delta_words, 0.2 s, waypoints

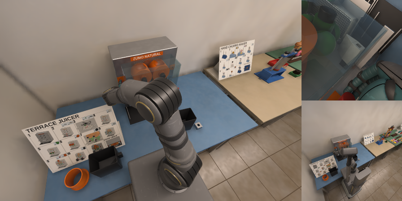R -177 488 540, -15 -5 99, 12 99 7, 16, tips 13 24 105, 17 52 105, 4 52 106. Base. Camera 786, 0 77 64, 100 0 0

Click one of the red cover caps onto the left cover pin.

R left 1 away 2 close 15t500507498i500497499m500496498 B500500500
